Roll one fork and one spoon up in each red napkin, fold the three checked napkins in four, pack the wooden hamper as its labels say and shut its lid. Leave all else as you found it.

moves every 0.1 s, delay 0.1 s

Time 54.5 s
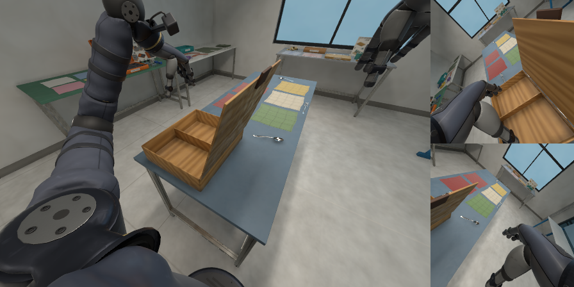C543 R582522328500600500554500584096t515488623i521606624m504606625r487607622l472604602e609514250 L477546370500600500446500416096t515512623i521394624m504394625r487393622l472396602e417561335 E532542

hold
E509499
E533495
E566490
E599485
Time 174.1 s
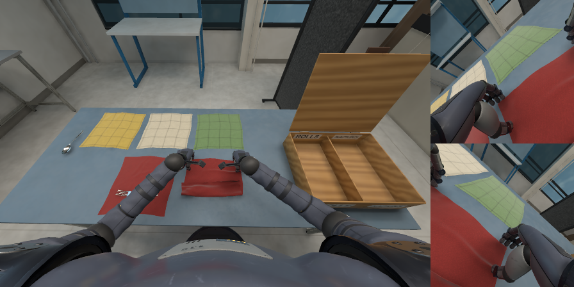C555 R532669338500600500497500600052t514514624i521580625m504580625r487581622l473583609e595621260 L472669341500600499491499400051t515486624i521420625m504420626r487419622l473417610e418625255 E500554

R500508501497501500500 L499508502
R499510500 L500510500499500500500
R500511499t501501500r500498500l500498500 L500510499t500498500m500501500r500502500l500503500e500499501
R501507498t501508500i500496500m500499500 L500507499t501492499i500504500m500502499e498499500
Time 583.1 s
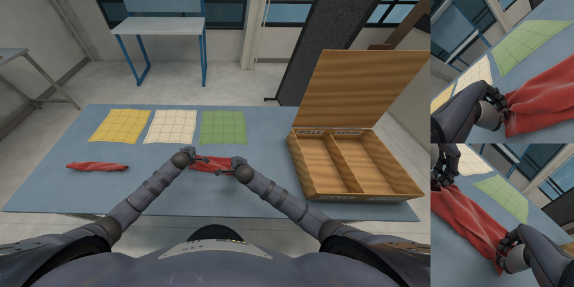C555 R529674332500600501502499600010t515535624i521558626m504561625r488557621l472559609e592624255 L474673347500600504498504400006t516460621i521440624m504438624r487440622l473438609e421625259 E500554

Rt500504500i500494500m500495500r500495500l500495500 Lm500501500
Rt500504500i500495500m500495500r500495500l500495500
Rt500504500i500494499m500495500r500495500l500495500 Lt500499500i500501500r500501500l500501500
Rt500505500i500494498m500495500 Lm500501500
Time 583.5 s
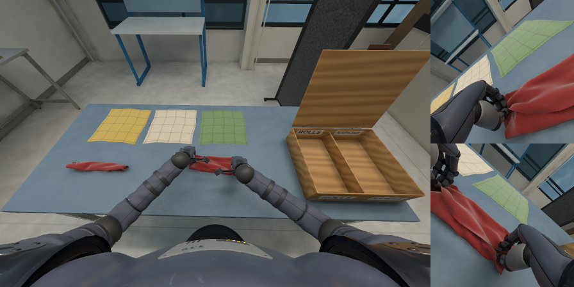C555 R529674332500600501502499600000t515539624i521553626m504554625r488550622l472552609e591624255 L474673348500600504498504400004t516459621i521441624m504439624r487441622l472439609e421625259 E500554

Rt500506500m500495500
Rt500507500m500495500
Rt501506498i499498499m500499499 Lt500499500i500501500m500501500r500501500l500501500
Rt502511496i499495499m500497498
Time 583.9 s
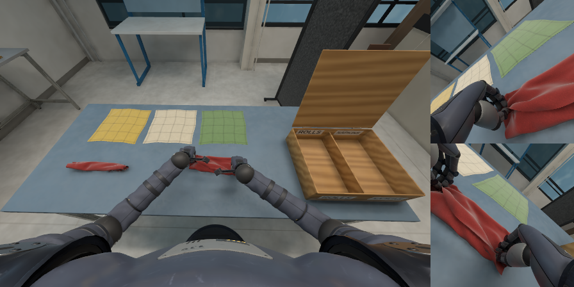C555 R529674332500600501502499600000t514539626i521551625m504551627r488547622l472549609e591624255 L474673348500600504498504400002t516458621i521442624m504440624r487442622l472440609e421625259 E500554

R500495500t502517494i499490497m500494497 L500497501t500498500i500501500m500501500e497498504
R500489501t502519494i499489496m500493497 L500492502t500498500i500502500r500501500l500501500
R500485503501500500500 L500488502t500498500m500502501
R500483504 L500485502t500498499m500502500r500501500l500501500
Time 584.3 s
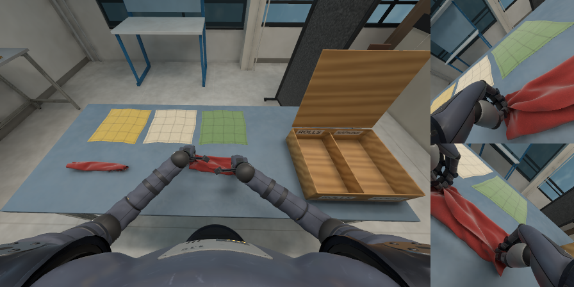C555 R529671333500600502502498600000t514541625i521551626m503551626r488547622l472549609e592624255 L474671348500600504498504400000t517457621i521443624m504441624r487443622l472441609e420625260 E500554

R501481506501500500500t502518494 L500483502t500497499i500502499m500502500r500502500l500502500
R503481509502500500500 L500483503501500500500i500503499
R504483512502500500500 L500484502m500501500
R506485514502500500500 L500484502502500500500
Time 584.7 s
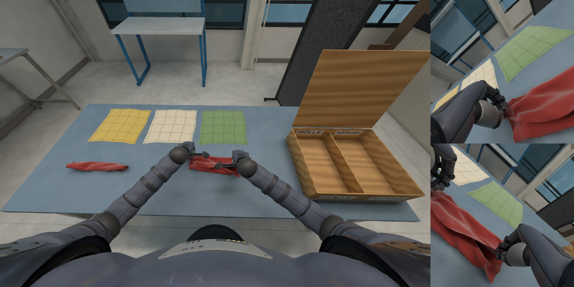C555 R529664335500600504502496600000t514541625i521552626m503551626r488547622l472549609e592623258 L474665349500600504498504400000t516455621i521444624m504443624r487445622l472443609e420624262 E500554

R506488515502500500500 L500486501502500500500t499509503i500496501m500498501r500501500l500502500
R506490514502500500500 L500488501t499505503i500500501m500503501r500505500l500506500
R504494509 L500492501501500500500t499503503m500503501r500504500l500503500
Li500502501m500504500
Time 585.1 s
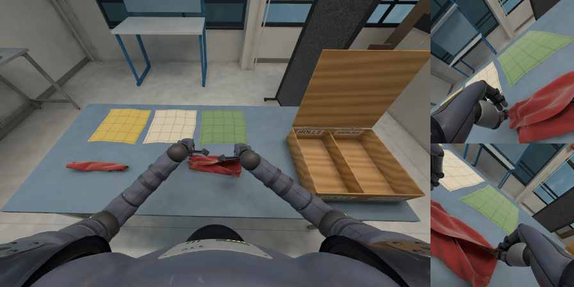C555 R532658341500600507502493600000t514541625i521552626m503551626r488547622l472549609e593621261 L474659350500600507498507400003t515461623i521442625m504443625r487447622l472446610e419623263 E500554

Lt500496500i500503500m500505500
Lt500496500i500504500
R500500500 Li500505500
Li500501500
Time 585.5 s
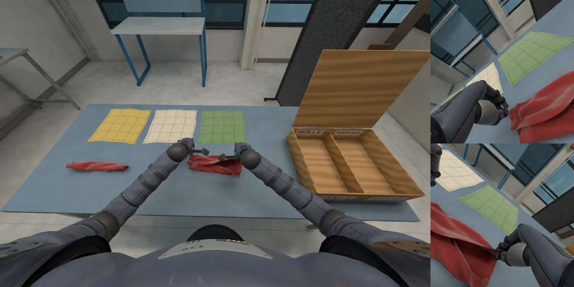C555 R532658342500600507502493600000t514541625i521552626m503551626r488547622l472549609e593621262 L474658350500600507498507400000t515458625i521446625m504449625r487449622l472447609e419623263 E500554

Lt501492497i500503498m500502499
Lt501488495i499505497m500503498
Lt501486495i499507498m500504498
Li499507498
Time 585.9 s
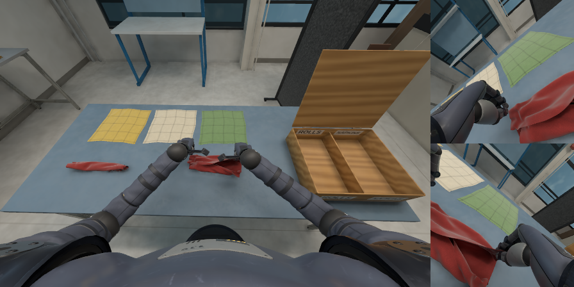C555 R532658342500600507502493600000t514541625i521552626m503551626r488547622l472549609e593621262 L474658350500600507498507400000t515456624i521446625m504450625r487449622l472447609e419623263 E500554

hold
hold
Lt502489496
hold
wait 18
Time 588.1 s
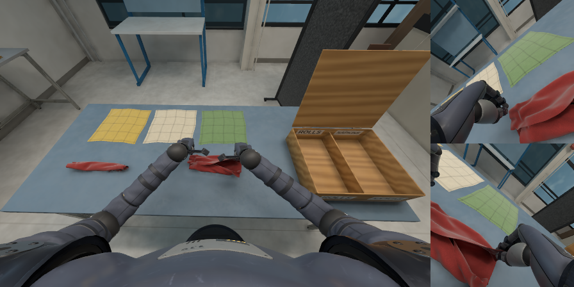C555 R532658342500600507502493600000t514541625i521552626m503551626r488547622l472549609e593621262 L474658350500600507498507400000t515455624i521446626m504450625r487449622l472447609e419623263 E500554

hold
hold
hold
hold
hold
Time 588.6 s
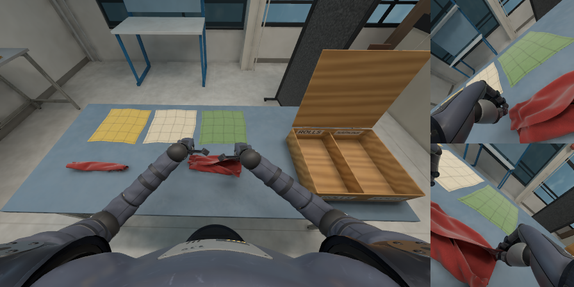C555 R532658342500600507502493600000t514541625i521552626m503551626r488547622l472549609e593621262 L474658350500600507498507400000t515455624i521446626m504450625r487449622l472447609e419623263 E500554

hold
hold
hold
hold
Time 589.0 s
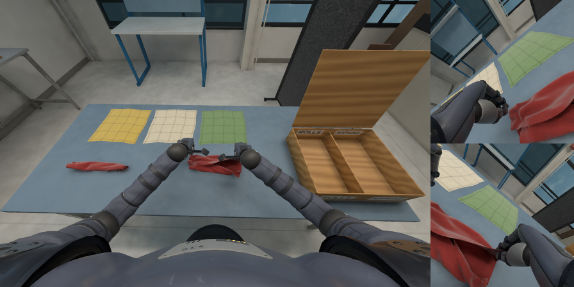C555 R532658342500600507502493600000t514541625i521552626m503551626r488547622l472549609e593621262 L474658350500600507498507400000t515455624i521446626m504450625r487449622l472447609e419623263 E500554

hold
hold
hold
hold
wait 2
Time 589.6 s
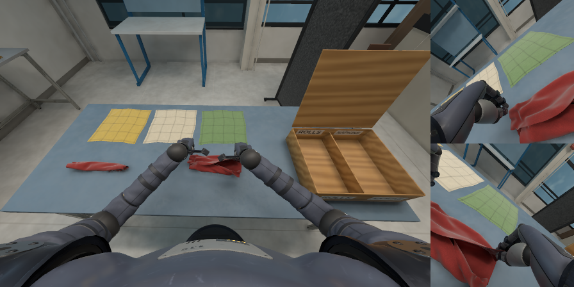C555 R532658342500600507502493600000t514541625i521552626m503551626r488547622l472549609e593621262 L474658350500600507498507400000t515455624i521446626m504450625r487449622l472447609e419623263 E500554

hold
hold
hold
hold
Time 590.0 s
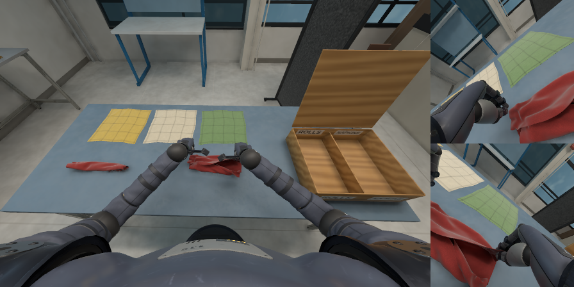C555 R532658342500600507502493600000t514542625i521552626m503551626r488547622l472549609e593621262 L474658350500600507498507400000t515455624i521446626m504450625r487449622l472447609e419623263 E500554

hold
hold
hold
hold
hold
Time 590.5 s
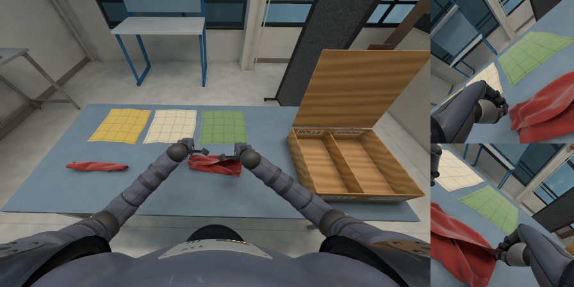C555 R532658342500600507502493600000t514542625i521552626m503551626r488547622l472549609e593621262 L474658350500600507498507400000t515455624i521446626m504450625r487449622l472447609e419623263 E500554

hold
hold
hold
hold
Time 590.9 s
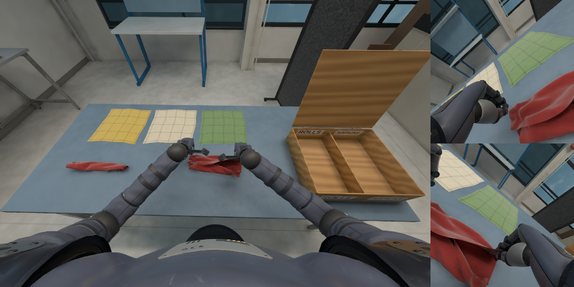C555 R532658342500600507502493600000t514542625i521552626m503551626r488547622l472549609e593621262 L474658350500600507498507400000t515455624i521446626m504450625r487449622l472447609e419623263 E500554

hold
hold
hold
hold
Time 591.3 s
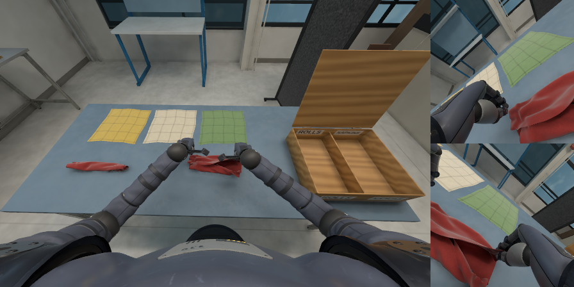C555 R532658342500600507502493600000t514542625i521552626m503551626r488547622l472549609e593621262 L474658350500600507498507400000t515455624i521446626m504450625r487449622l472447609e419623263 E500554

hold
hold
hold
hold
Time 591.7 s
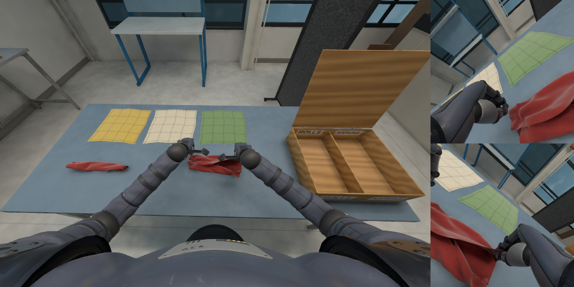C555 R532658342500600507502493600000t514542625i521552626m503551626r488547622l472549609e593621262 L474658350500600507498507400000t515455624i521446626m504450625r487449622l472447609e419623263 E500554

hold
hold
hold
hold
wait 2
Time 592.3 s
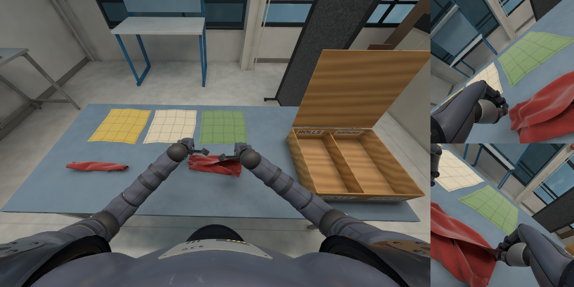C555 R532658342500600507502493600000t514542625i521552626m503551626r488547622l472549609e593621262 L474658350500600507498507400000t515455624i521446626m504450625r487449622l472447609e419623263 E500554

hold
hold
hold
hold
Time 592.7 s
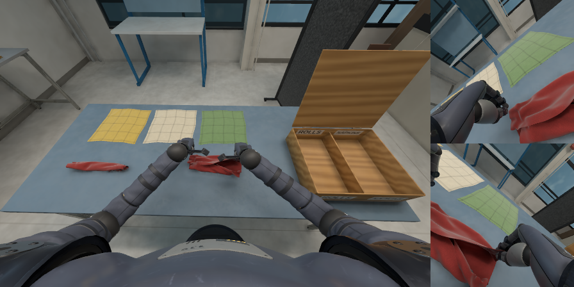C555 R532658342500600507502493600000t514542625i521552626m503551626r488547622l472549609e593621262 L474658350500600507498507400000t515455624i521446626m504450625r487449622l472447609e419623263 E500554

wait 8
L497504498499500500500t501491497i500506498m501502499r500499500
L494509496t501497498i500503498m500499499r500498500l500498500
L492513495498500500500t500511500i500492500m500492500r500489500l500491500
L492515494498500500500t500507500i500498500m500495500r500496500l500496500
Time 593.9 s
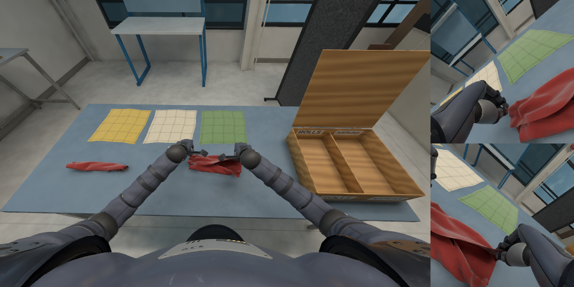C555 R532658342500600507502493600000t514542625i521552626m503551626r488547622l472549609e593621262 L472660349500600506498506400000t515456624i521446625m504449625r487447622l472445609e418623262 E500554

L494517495498500500500t500513501i500491500m500489501r500491500l500492500
L495519497498500500500t500506501i500497500m500495501r500497500l501496500
L497519498498500500500t500512500i500489500m500489500r500490500l500492500
L499518499t500512500i500489500m500488500r500490500l500488500
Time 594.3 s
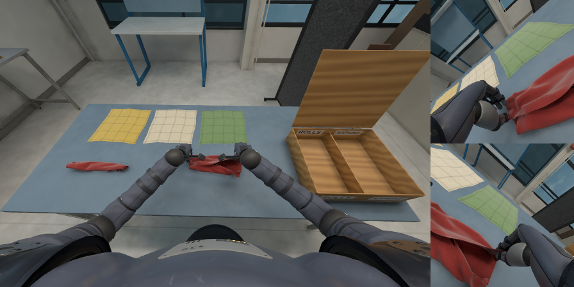C555 R532658342500600507502493600000t514542625i521552626m503550626r488547622l472549609e593621262 L470668347500600503498503400014t515468625i521438625m504439626r487438622l472437610e417624259 E500554

L500515499m500490500r500490500l500490500
L500512500l500494500
L500507500
hold
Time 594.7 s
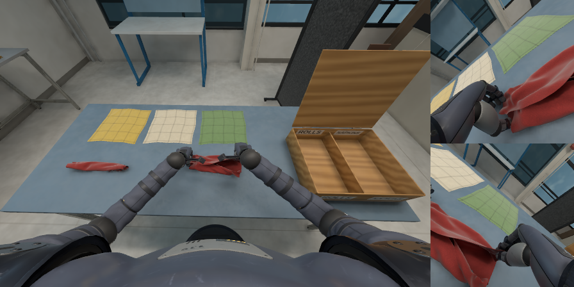C555 R532658342500600507502493600000t514542625i521552626m503550626r488547622l472549609e593621262 L470674347500600502498502400036t515479624i521428625m504427626r487427622l472426610e418624258 E500554

hold
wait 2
L500500501t500498500m500501500r500504500l500504500
Lt501493499i500503499m500502499r500506500l500505500
L500500502t501489498i499505499m500503499
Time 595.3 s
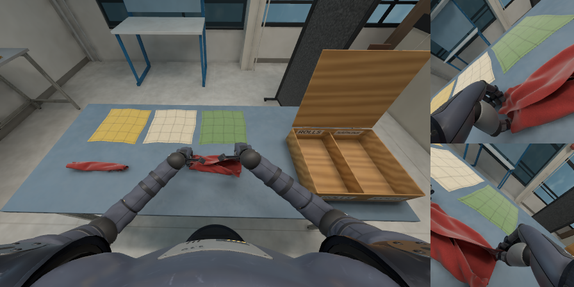C555 R532658342500600507502493600000t514542625i521552626m503550626r488547622l472549609e593621262 L470674347500600502498502400036t515479624i521428625m504427626r487428622l472427610e418624258 E500554

L500500502t501489498i499506499m500503499r500503500l501503500
L500500502m500503500r500502500
L500500502t500495499i500503500m500503500r500502500l500503500
L500500502501500500500i500503500m500503500r500503500
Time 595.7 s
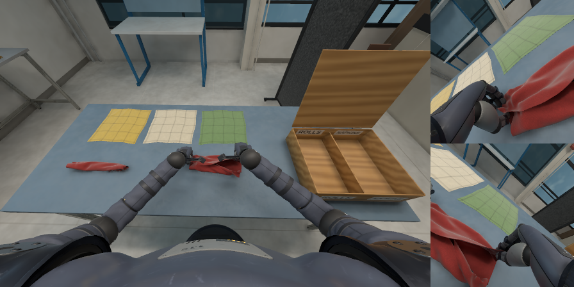C555 R532658342500600507502493600000t514542625i521552626m503550626r488547622l472549609e593621262 L470674348500600502498502400019t516467622i520434624m504431625r487434622l473432610e419624259 E500554

Lt500497500m500503500l500503500
L500500501t500497500i500503500m500503500r500503500
Ll500503499
L500499502t500497500i500503500m500503500r500503500l500503500
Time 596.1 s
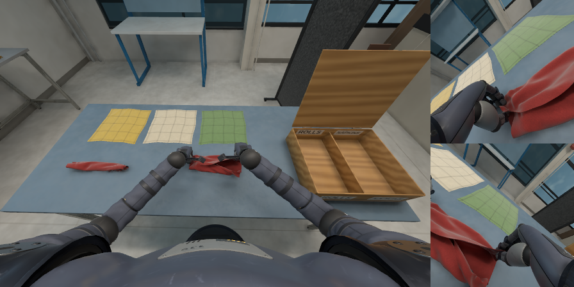C555 R532658342500600507502493600000t514542625i521552626m503550626r488547622l472549609e593621262 L470674348500600503498503400012t516463622i520437624m504435625r487437622l472435610e419624259 E500554

L500500502i500503500r500503500
L500500502t500497499m500503499r500503500l500502500
L500500502t500497499i500503499r500503500l500503500e498498503
Lt500497499m500502499
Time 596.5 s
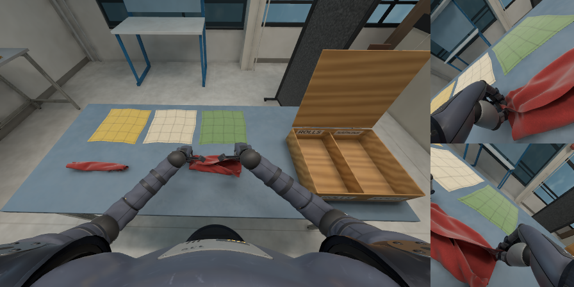C555 R532658342500600507502493600000t514542625i521552626m503550626r488547622l472549609e593621262 L470674349500600503498503400006t516460622i520440624m504438624r487440622l472438610e419624259 E500554

L500500502
L500500502m500501500
L500499502
hold
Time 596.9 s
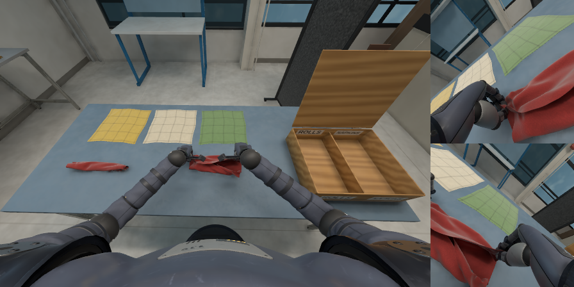C555 R532658342500600507502493600000t514542625i521552626m503550626r488547622l472549609e593621262 L470674350500600503498503400002t516458621i520442623m504440623r487442622l472440610e419624261 E500554

Li500501500r500501500l500501500
hold
Lt500499500m500501500
hold
Li500501500
hold
L500498500t500497500i500502500m500501501r500501500l500501500
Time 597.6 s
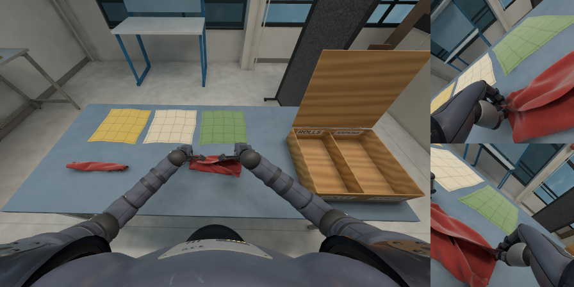C555 R532658342500600507502493600000t514542625i521552626m503550626r488547622l472549609e593621262 L470674350500600503498503400001t516458621i520443624m504441624r487443622l472441610e419624261 E500554

L500493500t500497499m500501500
L500487500t500496499i500503499m500502500r500501500
L500482500501500500500t500496499i500504499m500502500r500502500l500502500
L500479499
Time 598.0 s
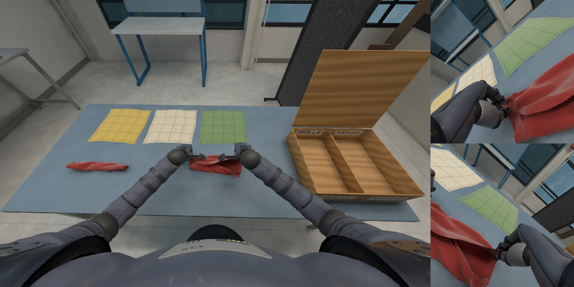C555 R532658342500600507502493600000t515542625i521552626m503550626r488547622l472549609e593621262 L470671350500600503498503400000t516457622i520443624m504442624r487444622l472442610e418624261 E500554

L501479497502500500500t500496499
L502480496502500500500t500495499i500505499m500502500r500501500
L502483496502500500500t500495498l501501500
L501487497t500494498i500506499r500501500
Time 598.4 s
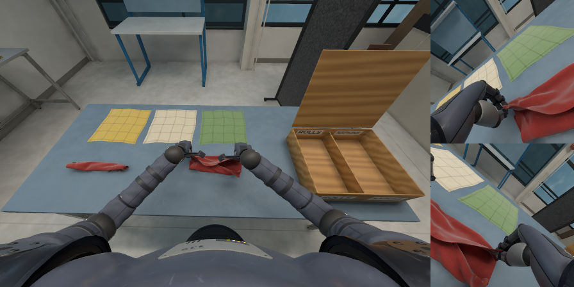C555 R532658342500600507502493600000t515542625i521552626m503550626r488547622l472549609e593621262 L470662349500600506498506400000t516457622i521442625m504444624r487446622l472444610e417623261 E500554

L500494498m500502499r500502500l500502500
L500498499i500506498
Lt501493498i499507498
hold
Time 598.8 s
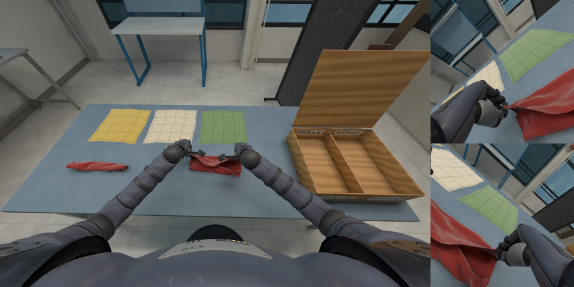C555 R532658342500600507502493600000t515542625i521552626m503550626r488547622l472549609e593621262 L470659349500600507498507400000t515456622i521443625m504446624r487448622l472446610e416623261 E500554

hold
Lm500502500r500501500l500501500
Lt501493497
Li500508497
Lt501492497
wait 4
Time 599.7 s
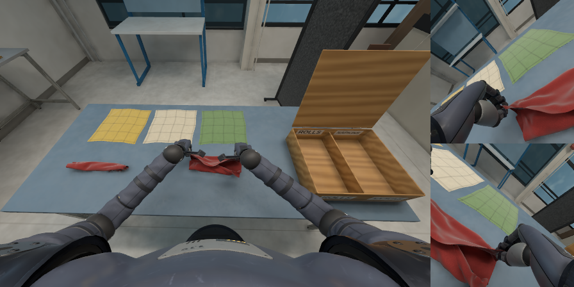C555 R532658342500600507502493600000t515542625i521552626m503550626r488547622l472549609e593621262 L470659349500600507498507400000t515456623i521443626m504447624r487449622l472447610e416623261 E500554

hold
hold
hold
hold
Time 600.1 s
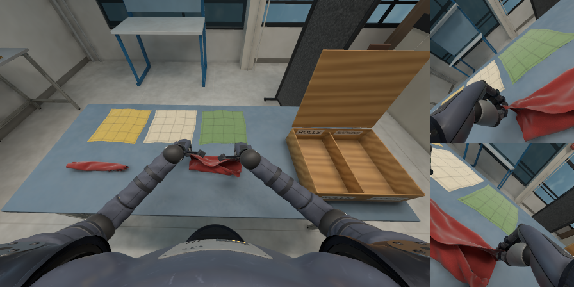C555 R532658342500600507502493600000t515542625i521552626m503550626r488547622l472549609e593621262 L470659349500600507498507400000t515456623i521443626m504447624r487449622l472447610e416623261 E500554

hold
hold
hold
hold
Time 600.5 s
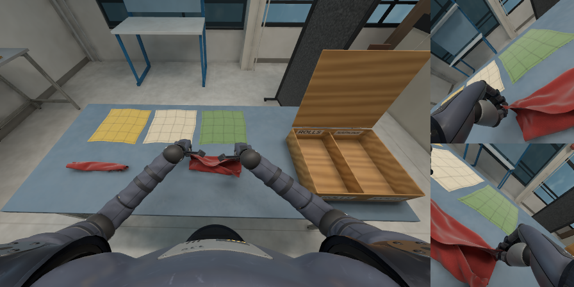C555 R532658342500600507502493600000t515542625i521552626m503550626r488547622l472549609e593621262 L470659349500600507498507400000t515456623i521443626m504447624r487449622l472447610e416623261 E500554

R500496501501500500500 L500496500501500500500
R501492502 L500491501
R501488503501500500500 L500488501501500500500
R501487503 L501486501
